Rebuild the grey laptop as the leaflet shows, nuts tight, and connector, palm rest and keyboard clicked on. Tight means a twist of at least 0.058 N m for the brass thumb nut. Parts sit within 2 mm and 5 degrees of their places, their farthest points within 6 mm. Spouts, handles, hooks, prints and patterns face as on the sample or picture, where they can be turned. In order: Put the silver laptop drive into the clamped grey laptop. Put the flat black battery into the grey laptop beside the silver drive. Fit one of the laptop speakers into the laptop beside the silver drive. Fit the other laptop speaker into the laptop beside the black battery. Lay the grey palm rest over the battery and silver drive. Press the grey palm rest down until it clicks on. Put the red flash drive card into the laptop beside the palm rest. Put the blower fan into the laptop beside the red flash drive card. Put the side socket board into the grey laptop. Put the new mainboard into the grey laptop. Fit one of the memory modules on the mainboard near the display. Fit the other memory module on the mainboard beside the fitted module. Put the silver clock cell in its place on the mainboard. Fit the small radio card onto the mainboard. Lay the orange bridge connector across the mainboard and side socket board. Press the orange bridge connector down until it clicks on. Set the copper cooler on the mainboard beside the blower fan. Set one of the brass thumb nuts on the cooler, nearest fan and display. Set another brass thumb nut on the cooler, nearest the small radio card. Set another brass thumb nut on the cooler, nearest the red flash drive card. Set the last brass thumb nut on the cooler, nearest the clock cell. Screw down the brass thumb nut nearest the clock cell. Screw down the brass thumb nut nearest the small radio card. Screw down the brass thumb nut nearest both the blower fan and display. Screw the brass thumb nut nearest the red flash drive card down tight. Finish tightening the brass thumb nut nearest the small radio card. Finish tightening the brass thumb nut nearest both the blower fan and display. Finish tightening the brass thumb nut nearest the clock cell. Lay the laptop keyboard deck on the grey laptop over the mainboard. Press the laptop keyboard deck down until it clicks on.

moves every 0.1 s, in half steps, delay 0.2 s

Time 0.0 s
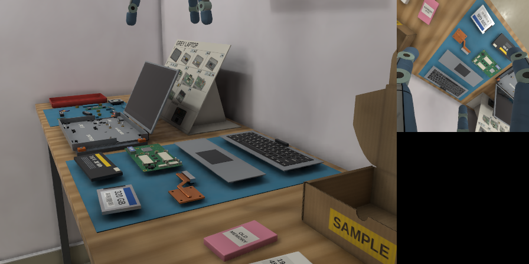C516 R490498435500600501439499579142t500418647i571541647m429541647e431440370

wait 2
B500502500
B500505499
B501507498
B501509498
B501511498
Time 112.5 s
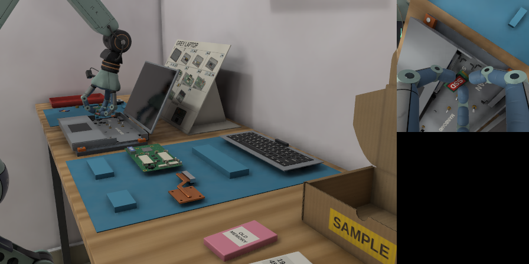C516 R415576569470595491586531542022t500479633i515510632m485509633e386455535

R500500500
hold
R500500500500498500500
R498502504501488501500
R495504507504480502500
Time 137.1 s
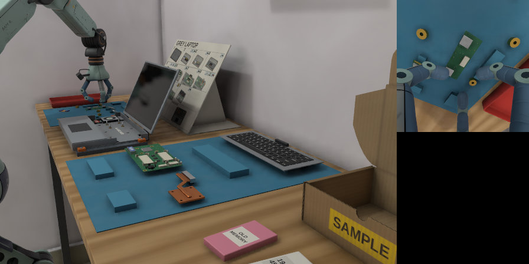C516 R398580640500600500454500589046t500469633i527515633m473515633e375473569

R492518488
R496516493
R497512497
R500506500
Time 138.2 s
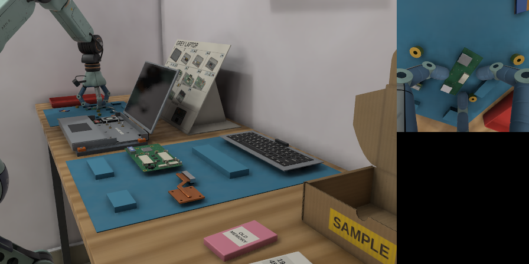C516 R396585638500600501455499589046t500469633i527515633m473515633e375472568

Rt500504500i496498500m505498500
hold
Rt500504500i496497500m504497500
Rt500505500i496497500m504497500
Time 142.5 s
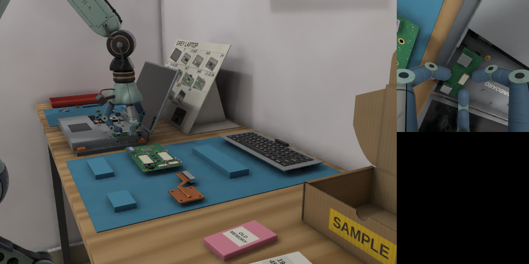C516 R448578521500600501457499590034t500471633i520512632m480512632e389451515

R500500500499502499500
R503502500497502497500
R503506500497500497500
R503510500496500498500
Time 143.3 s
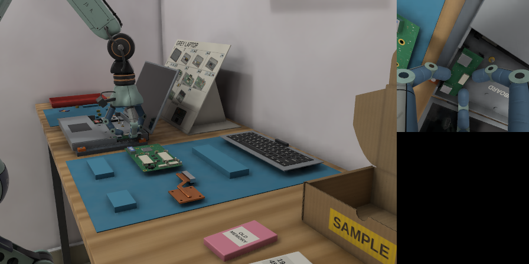C516 R449580520502600498458503591034t500471633i520512632m481512632e390452516

hold
hold
hold
hold
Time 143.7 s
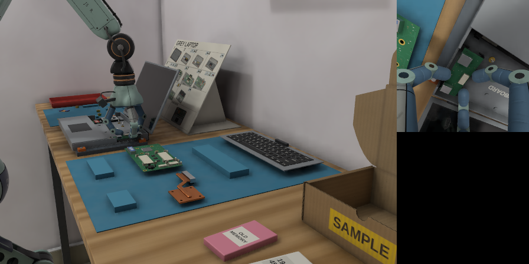C516 R449580520502600498458503591034t500472633i519513632m481513632e389452515

hold
Rt500502499i500498499
Rt500501500i500499500m500499500
Rt500498500i501501500m499501500
Rt500496500i503502500m496502500
Rt500495499i506504500m494504500
Rt500498499i506503500m493503500
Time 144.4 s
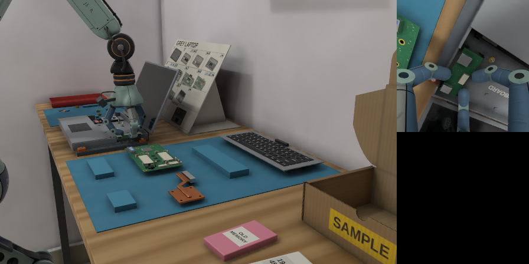C516 R449580520502600498458503591035t500471633i520513632m480513632e389452515

Rt500501500m493502501
R500494500m494502501
R501488499t500501500i501500501m494501502
R500482500m498500501
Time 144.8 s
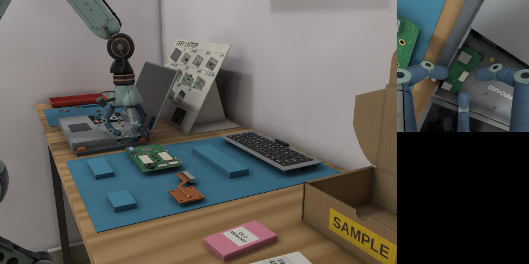C516 R449579520503600498458503591045t500468633i526516632m474515632e389451515

R500482500m501499500
R500490500
hold
Rm501500500
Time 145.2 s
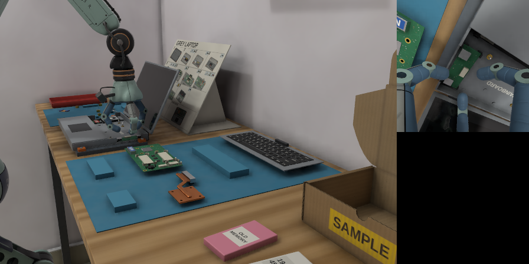C516 R449576520503600498458503591047t500469633i526516633m472516633e387450515

hold
R500500497
R503498489500502500500
R510498475499504499500t500504500i496497500m504498500
R516496458496506498500
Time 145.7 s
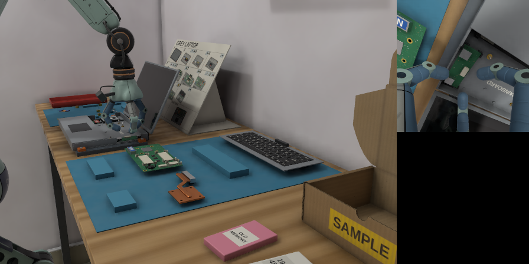C516 R449575519502600498459503591046t500469633i526516633m473516633e387450515

R522496442496510498500i496497500m504498500
R529494428494512500500t500502499i499499499m501499499
R535492417493512498500t500505499i496497498m504498498
R538492411493514498500t500501500i499499500m501500500
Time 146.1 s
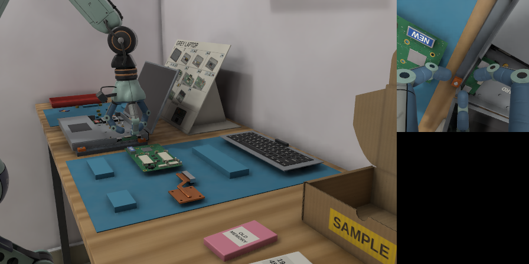C516 R454574507503600495465506593037t500473632i522513633m477513632e389451511

R538492411493514498500t500502499i495497498m504498498
R542494415493514498500t500499500i499500500m500500501
R541496427493512498500t500500501i501501501
R537498439493510498500
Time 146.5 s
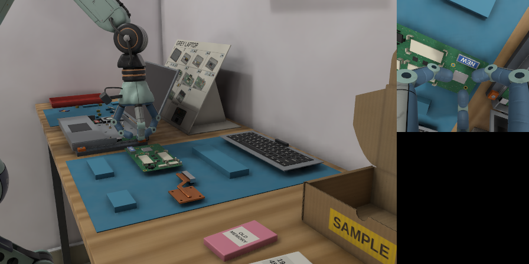C516 R463573488503599490475510596031t500475631i519511631m480512631e395454506

R526502457494508500500i502501501
R517504474
R510502488
R504502496
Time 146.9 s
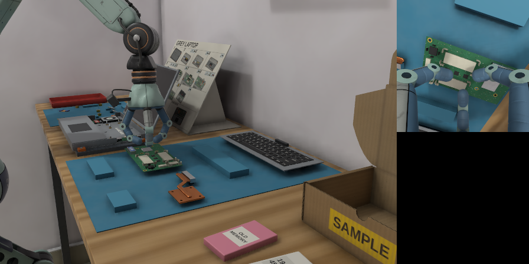C516 R469573477503599487480513597034t500475633i521512633m479513632e399458502

hold
R500500500
hold
R499502499
R495506494
R491512490
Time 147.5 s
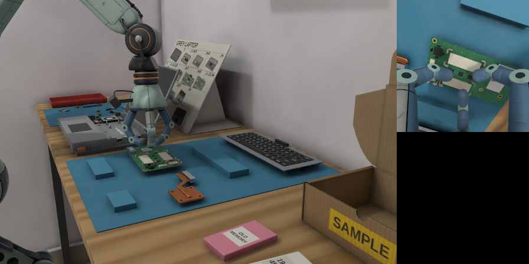C516 R469573477503599487480514597034t500475633i521512633m479513632e400458502

R488520487
R488524487
R492524491
R496522496
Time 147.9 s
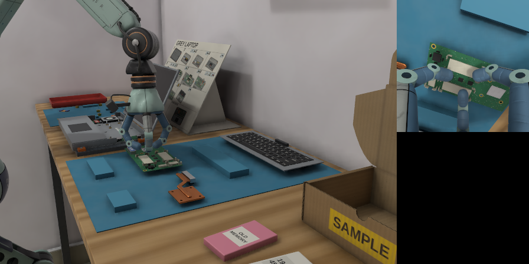C516 R467577474503599487480514597034t500475633i521512633m479513632e401459500

R499516499
R499510499
hold
hold
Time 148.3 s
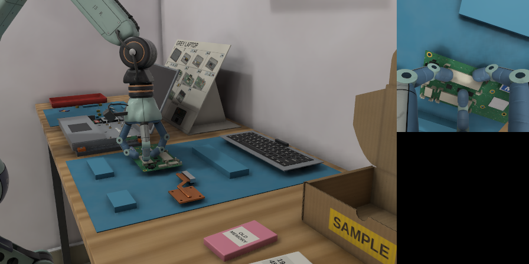C516 R466581473503599487480514597034t500475633i521512633m479513632e402460500

Rt500503500i498499500m501499501
Rt500506500i496497500m504498500
Ri496497500
Rt500504500i496497500m504497500
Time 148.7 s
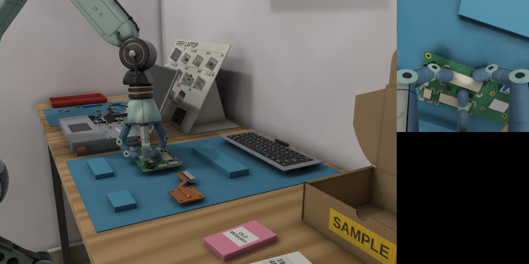C516 R466581473503599487480514597030t500478633i520511633m480512633e402460500

Rt500503500i495498500m504497500
Rt500503500i499500500m499500500
Rt500504500
Rt500504500i500501499m500501499
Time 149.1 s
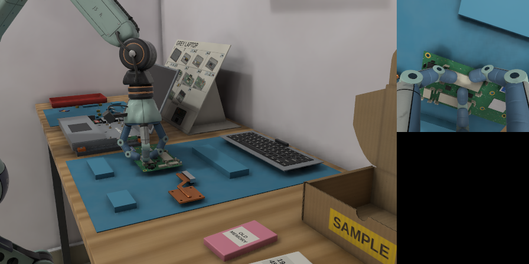C516 R466581473503599487480514597022t500483633i517509633m482510633e402460500

Rt500504500
Rt500504500
Rt500504500
Rt500504500
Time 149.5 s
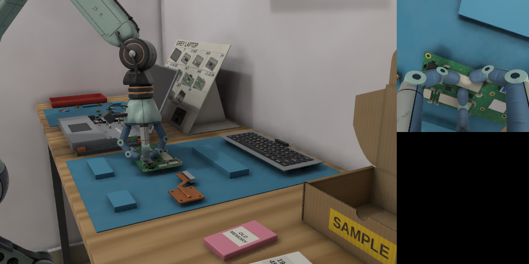C516 R466581473503599487480514597020t500488633i517510633m482511633e402460500

Rt500505500
Rt500504500
hold
Rt500500498i497498498m503498498
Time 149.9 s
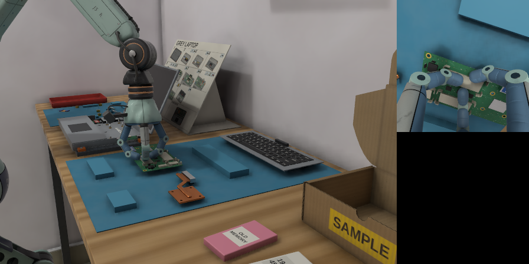C516 R466581473503599487480514597016t500493633i517510633m482511632e402460500

Rt500502498i494497497m506496497
Rt500503497i492496496m508496496
Ri492497496
hold
hold
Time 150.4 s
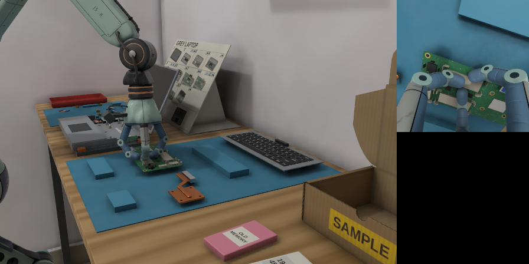C516 R466581473503599487480514597012t500496630i517507632m482509632e402460500

hold
hold
R500496500
R500492500
R500486500
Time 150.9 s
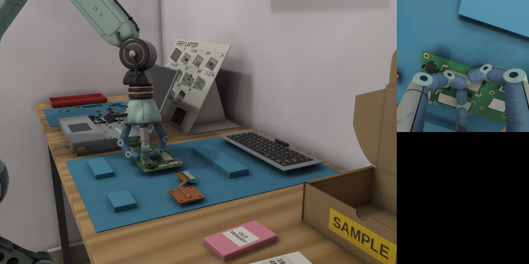C516 R466581473503599487480514597012t500497629i517506632m482508632e402460500

R500482500
R500484500
R500490500
hold
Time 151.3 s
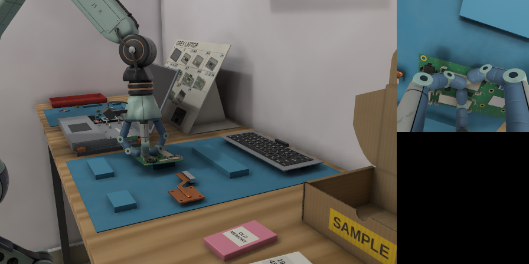C516 R466578473503599487480514597011t500497629i517506632m482509632e401459500

R500498500
hold
hold
hold
hold
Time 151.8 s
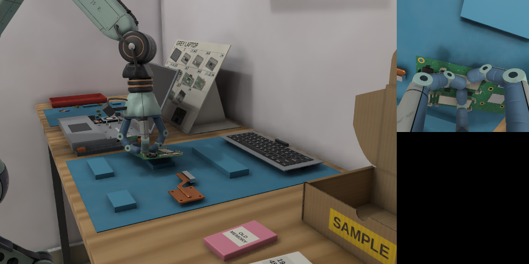C516 R466577473503599487480514597011t500497629i517506632m482509633e400458500

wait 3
R497496506
R494492511
R489486521503500500500
R485480528
R479472536503500500500
R475466544504500502500
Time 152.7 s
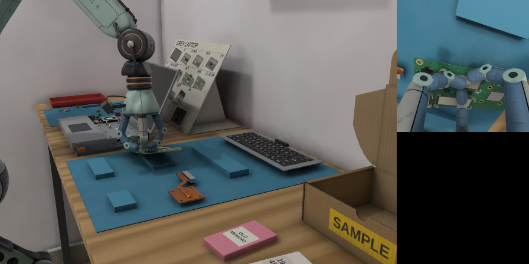C516 R465575477503599488480513597011t500497629i517506632m482509633e397456502

R472464555504500502500
R468464562506502500500
R463468566506502500500
R463472566507500502500
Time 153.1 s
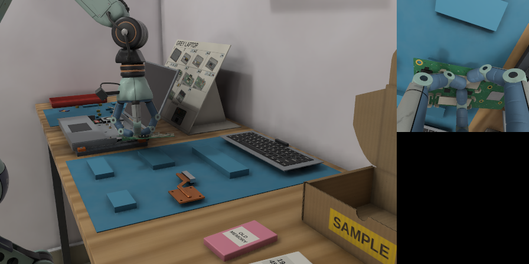C516 R459568487502599490480510598011t500497629i517506632m482509633e388450506

R463480569507500502500
R464488571507500502500
R463498572
R462508571506502500500
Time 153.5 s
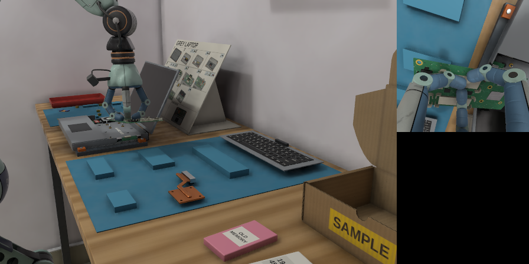C516 R451562503502600494481506598011t500497629i517506632m482509633e379446511

R462514571507502502500
R464520568507500502500
R464526568507500502500
R468530562506500500500
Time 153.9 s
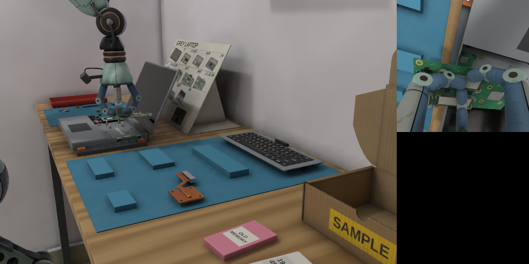C516 R442564518501600498482502598011t500497629i517506632m482509633e376445514

R471530554506500500500
R477526543
R483522535504500502500
R488518525
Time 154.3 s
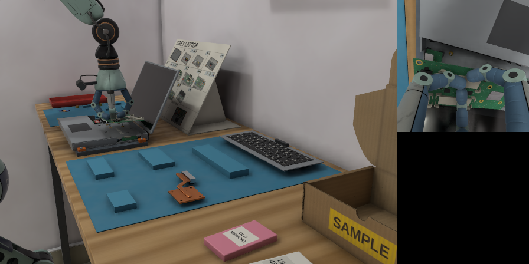C516 R436571531501600501482499598011t500497629i517506632m482509633e376445516

R492512515
R495506507
R499502501
hold
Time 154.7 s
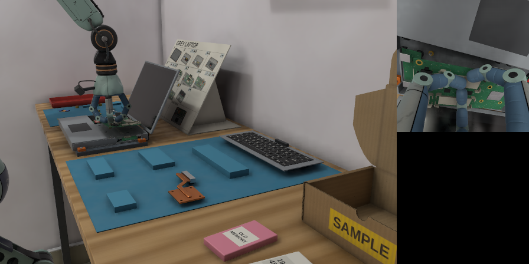C516 R433574536501600502482498598011t500497629i517506632m482509633e378446518

R500500500
hold
R500500500503500500500
R500504500508500500500
R500508500511500500500
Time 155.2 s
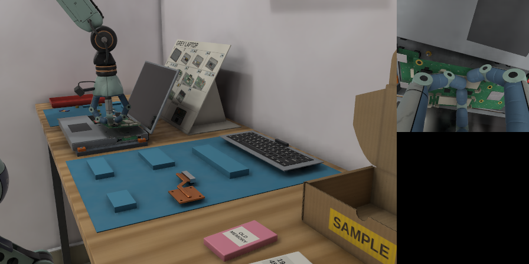C516 R433575536501600503482497598011t500497629i517506632m482509633e378446518

R499512501511500500500
R499514501511500500500
R500514500
R500510500
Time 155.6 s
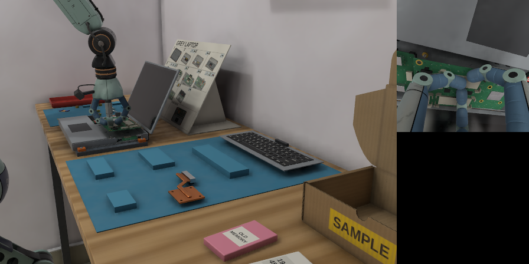C516 R433577537500599511482490598011t500497629i517506632m482509633e380447517

R500504500
hold
hold
hold
hold
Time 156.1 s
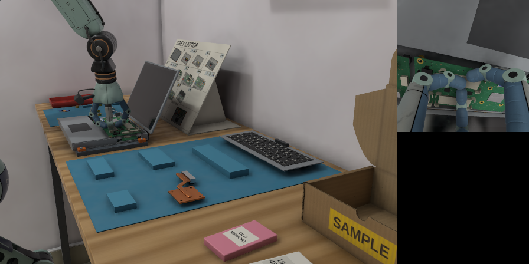C516 R433579537500599512482488598011t500497629i517505632m482508632e381447517

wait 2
R500502500
R500504500
R500506500
R500506500
R500506500
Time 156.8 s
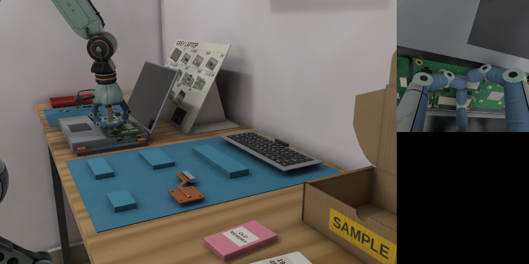C516 R433579537500599512482488598011t500497629i517506632m482508632e381448517

R500500500
hold
hold
hold
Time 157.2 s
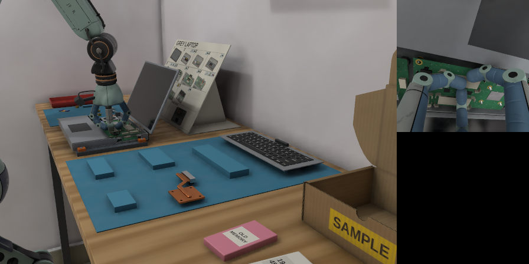C516 R433580537500599512482488598011t500497629i517505632m482508633e381448517

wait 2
Rt500499501i494500497m507498496
Rt500493502i497501498m505500497
Rt500485503i501504500m501502499
Rt500482504i503505501m499503500
Rt500487502i503505501
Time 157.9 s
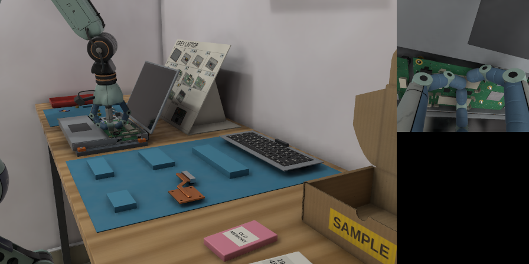C516 R433580537500599512482488598013t500494630i517506632m482508632e381448517

hold
Rt500496500
hold
R500498500t500498501
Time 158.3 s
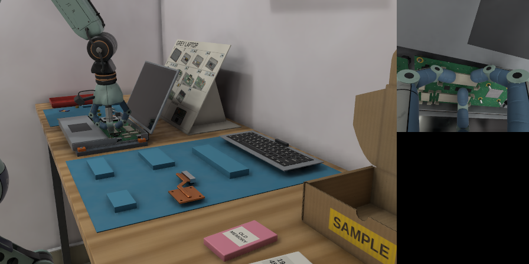C516 R433579537500599512482488598028t500478632i519511632m481511632e381448517

R500494500
R500488500t500500501
R500480500t500501500
R500480500
hold
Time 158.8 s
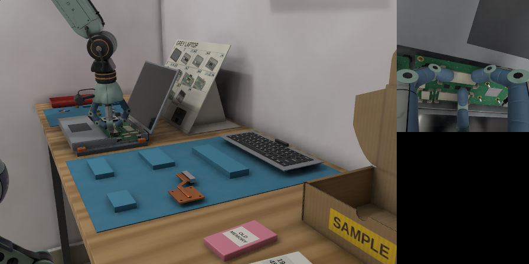C516 R433577537500599512482488598029t500477633i519511632m481511632e379446517

Rt500501500
hold
hold
R493498507500506500500
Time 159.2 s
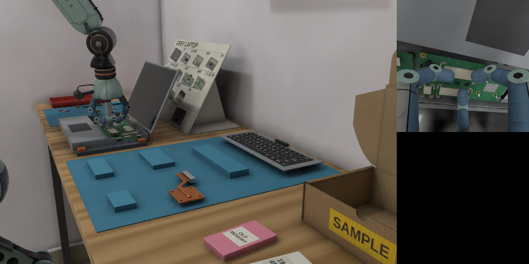C516 R433575537500599512482488598028t500478633i519511632m481511632e378446516

R482496516500512500500t500494500i505503500m495503500
R469492531497520500500t500491500i508504500m492505500
R456490546496530501500m493504500
R445488558496538501500i504502500
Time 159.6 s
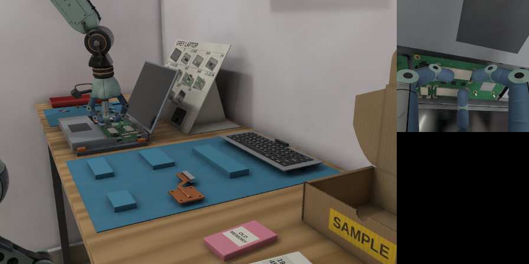C516 R429575540501599511491489599037t500473633i523513632m477513632e375445517

R438488565496544501500
R433490569496548501500
R430494572496550501500
R432498571497548503500
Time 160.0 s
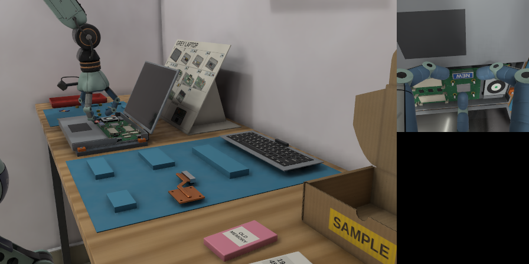C516 R416572555504600507523492597046t500469633i527515633m473516632e367442518

R430502572498548504500
R432506573497550506500
R432512573497550506500
R436518569498548504500
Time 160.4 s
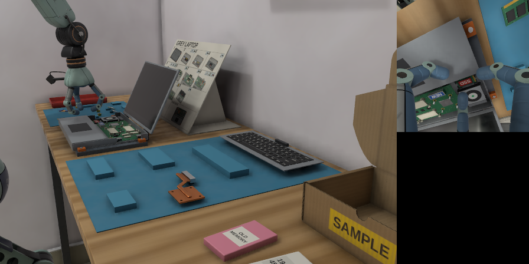C516 R401572570504600503556496583046t500469633i527515633m473516632e366443523

R439522564498546504500
R447522557500538506500
R460520545501530504500
R473516527500520503500
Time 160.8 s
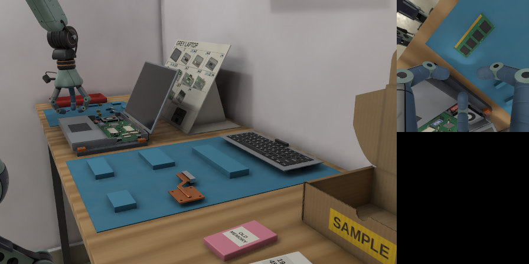C516 R387576584501600500580499560046t500469633i527515633m473516632e367446533

R485510516501512501500
hold
R499502501
hold
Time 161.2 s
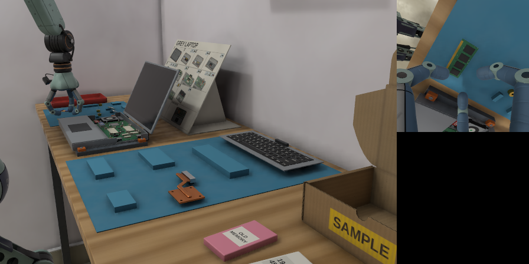C516 R383579589500600500586500552046t500469633i527515633m473516632e367447537

hold
R497504503
R493506504
R488512508
R487516509499502501500
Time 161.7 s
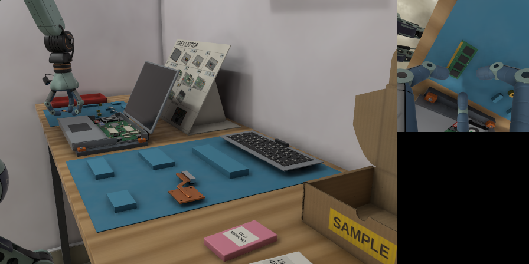C516 R383579589500600500585500552046t500469633i527515633m473516632e367448537

R488518508
R493518507
R496514504
R499508501
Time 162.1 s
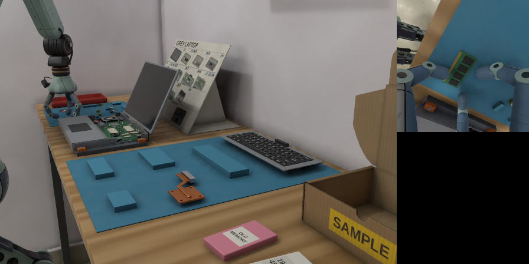C516 R380583591500600500586501551046t500469633i527515633m473516632e368450542

hold
hold
hold
hold
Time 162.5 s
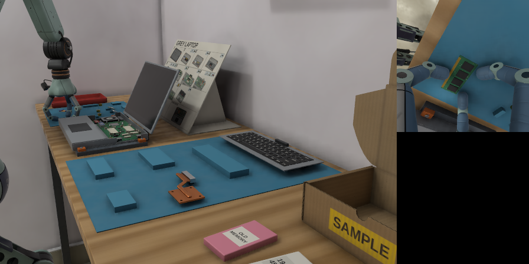C516 R380584591500600500586501551046t500469633i527515633m473516632e368450542

R500502500
hold
R500502500
Rt500504500i496498500m504498500
hold
Rt500505500i496498500m504498500
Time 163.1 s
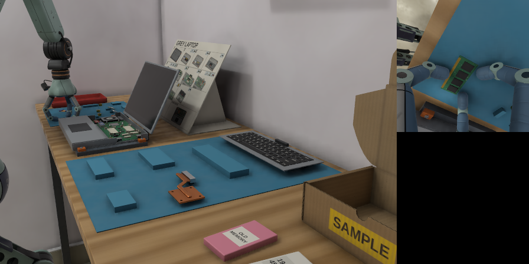C516 R380585591500600500586500551045t500470633i526515632m474515632e368450543

Rt500505500i496498500m504498500
Rt500500499i500499500m504497500
R500502500t500500499m504497500
Ri501500500m504496500
Rt500503499i497498499m501498499
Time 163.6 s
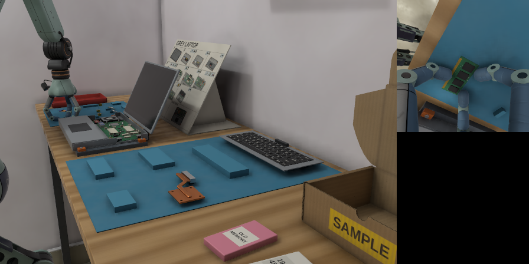C516 R380585591500600500586501551037t500472633i523514633m479514633e368450543

hold
Rt500504499m501498499
Rm501498499
Ri499497499
hold
